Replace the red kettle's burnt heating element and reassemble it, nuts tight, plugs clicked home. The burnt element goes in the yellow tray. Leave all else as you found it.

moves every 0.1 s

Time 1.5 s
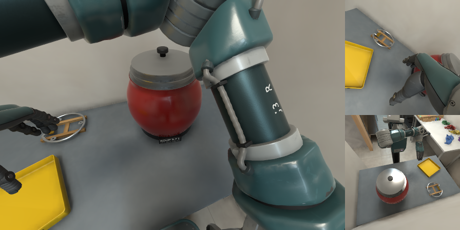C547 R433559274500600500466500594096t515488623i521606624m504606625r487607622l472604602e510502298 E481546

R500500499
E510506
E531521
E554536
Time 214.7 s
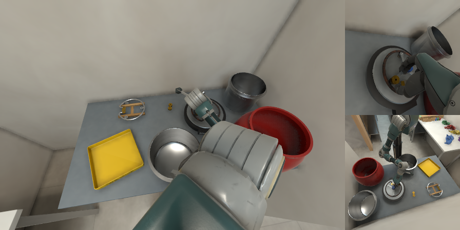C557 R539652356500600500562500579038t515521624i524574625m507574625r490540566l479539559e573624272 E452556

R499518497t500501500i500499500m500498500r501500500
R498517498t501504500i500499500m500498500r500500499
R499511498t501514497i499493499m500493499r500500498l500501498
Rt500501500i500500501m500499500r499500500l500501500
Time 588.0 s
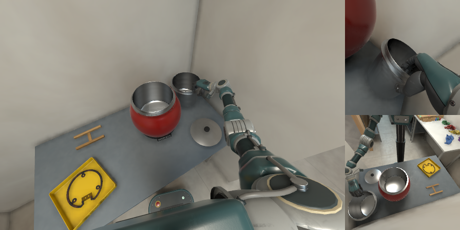C557 R542664403477594525436466569032t515523624i521568626m504570625r487572621l472571609e563609297 E488556

Rt500504500i500493500m500495500r500496500l500495500
Rt500504500i500493500m500495500r500496500l500495500
Rt500504500i500493500m500495500r500496500l500495500
Rt500505500i500493500m500495500r500496500l501500500
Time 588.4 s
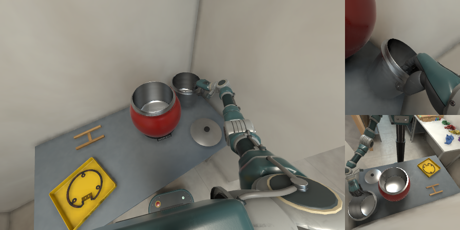C557 R542664403477594525436466569019t515527624i521559626m504564625r487567621l472567609e563609297 E488556

Rt500505500i500493500m500495500r500496500l500501500
Rt500505500m500495500r500496500l500501500
Rt500505500i499498499m500495500r500496500
Rt500505500m500494500r500496500
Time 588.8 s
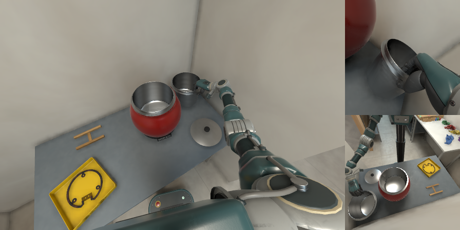C557 R542664403477594525436466569010t515533625i521557627m504558626r487562621l473568609e563609297 E488556

Rt500505500m500494500r500496500
Rt500505500i500499499m500494500r500496500
Rt501509497i500492498m500497498r500493500
Rt503528487i499483493m500493495r501490499l500499500
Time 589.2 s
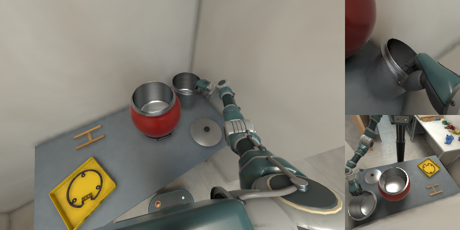C557 R542664403477594525436466569004t515536625i521556626m504554626r487557622l472568609e563609297 E488556

Rt506542474i498475487m501488492r501494498l500498500
Rt507545471i498473486m501487493r501492496l500497500
R499496497503500501500t506541473i498474486m501487493r501491496
R500496496506500501500t505539475i498473485r501491496l501497500
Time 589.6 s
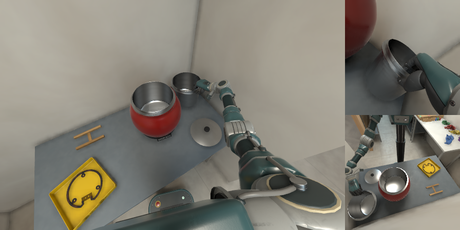C557 R542664403476593528436463568000t517542622i521555625m504553625r487556622l472565609e563610296 E488556

R500496496508500502500t505538476
R500494497509500502500l501497499
R500493497510500503500
R500491497511500503500
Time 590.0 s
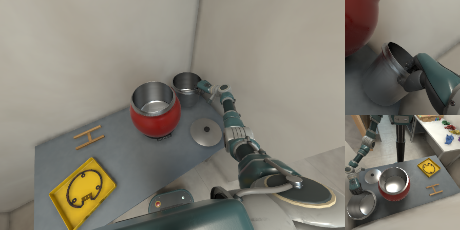C557 R543663402473588538437454562000t517541622i520555625m504552624r487554621l473564609e563614292 E488556

R500486498509500503500
R499481498507500502500
R499479498
R499478497
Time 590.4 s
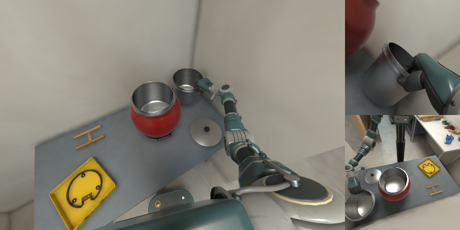C557 R542658402472586543438449560000t517541622i520555625m504552624r487554621l473563609e564616289 E488556

R499484497
R499491497503500502500
R499496498t503539475m500490494r502493497l499499500
hold
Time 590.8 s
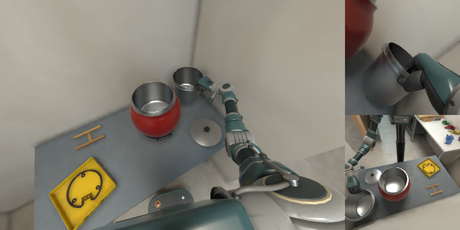C557 R542655402472585544438449559000t517541622i520555625m503551624r488554621l473564609e565617288 E488556

R499495498
R497489498500500502500
R495482499499500503500
R494473499
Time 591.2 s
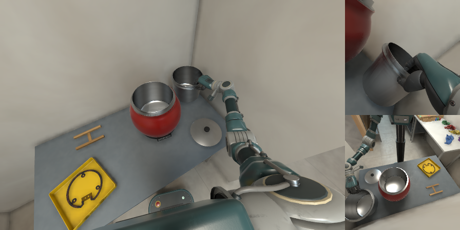C557 R541651403470586542439449561000t517541622i520555625m502551624r488554621l472564609e565616288 E488556

R494468498501500502500t503538476i499473486r500492496l500498500
R495461496
R496454495
R496448495503499501500
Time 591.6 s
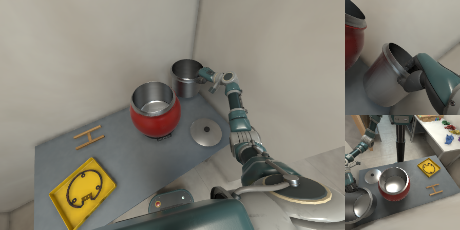C557 R540636402470586541439450561000t517541622i520555625m502551624r487553621l472563609e568615288 E488556

R496446495
R496446495502499502500
R496446495502499502500t502538476r502492496l499498500
R497446495
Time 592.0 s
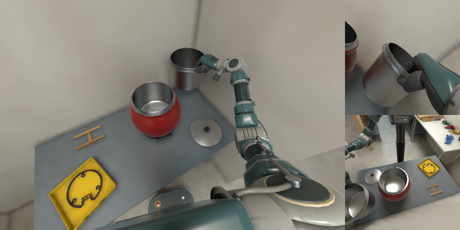C557 R538615400469586541438450560000t517541622i520554625m502551624r487553621l472563609e573611290 E488556

R496445495
R496446494t501538477l500497499
R495447493502499501500
R493448490502498501500
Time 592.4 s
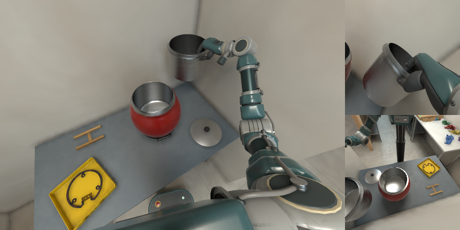C557 R537594399469586540437450560000t517541622i520555625m502551624r487553621l472562609e575605295 E488556

R488451485502497502500
R481461475502495502500
R474472467502494501500
R469484462502493501500
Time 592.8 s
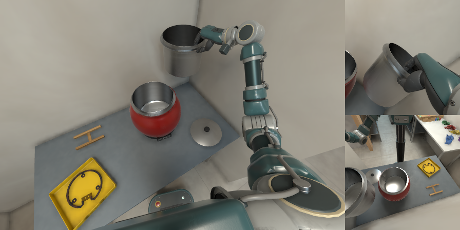C557 R529581389467586538434450556000t517541622i520555625m502551624r487553621l472562609e577601297 E488556

R467492460502492501500
R467497460502492502500
R467499460502492502500t500538477r501492496l499498500
R467498460502492502500
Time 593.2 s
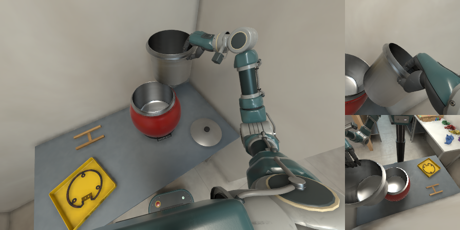C557 R516580373463586535428449548000t516541622i520554625m502551624r487553621l472562609e576606293 E488556

R467498459502492501500e492512493
R467498459502492501500e491511494
R468498460501492502500t499537478m503490495r502491495l500497500e491510494
R472497464501493502500e492508495
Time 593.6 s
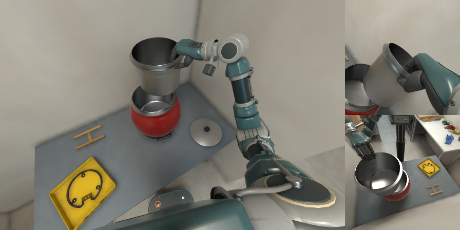C557 R504580359460586531424450541000t516541622i520554625m502551624r487553621l472562609e574610291 E488556

R475498469502494502500
R481498476502495502500l499496499
R486498482
R492497490501498502500
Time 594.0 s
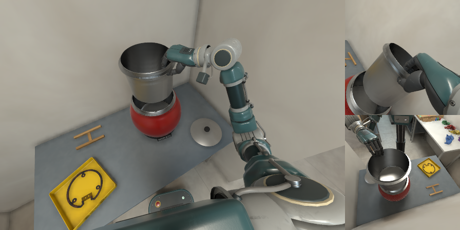C557 R496580348458586528421450535000t516541622i520554625m503550624r488552621l472561609e572613290 E488556

hold
R499497498
hold
hold
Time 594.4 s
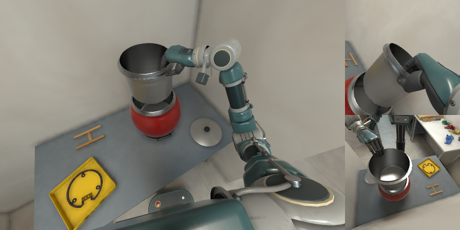C557 R495580348457586527421450535000t516540622i520554625m503550624r488552621l472561609e571613290 E488556

R499502497
R499508496t498537478m502491495l500496499
R499513496
R499513496502500501500
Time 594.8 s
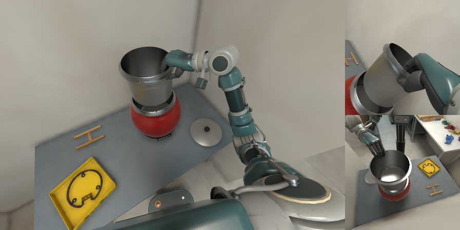C557 R495585348457586527421450535000t516540622i520554625m503550624r488552621l472560609e572615287 E488556

R498512496
R498512496501500501500
R499512497
R499512498
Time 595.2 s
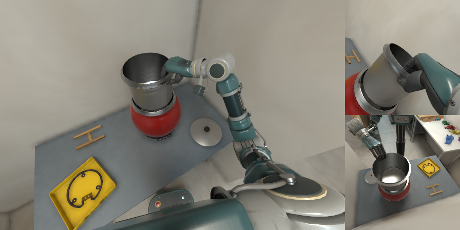C557 R495591347458587527420451535000t516540622i520554625m503550624r488552621l472560609e573617284 E488556

R499511498
R499510498
R499505498
hold
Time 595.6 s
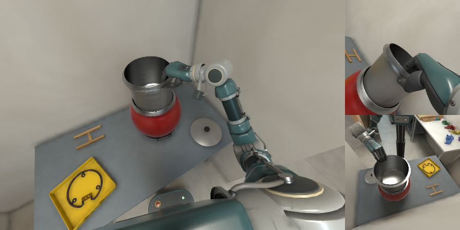C557 R495595347458587527421451535000t516540622i520554625m503550624r488552621l472560609e573619280 E488556

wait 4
Ri499474487l501496499
hold
hold
R499501497
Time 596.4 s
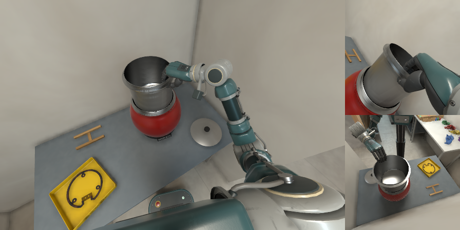C557 R495595347458587527421451535000t516540622i520555625m503550624r488552621l472560609e573619280 E488556

R499507497
R499513497
R499517498e498508487
R499519498e497508486
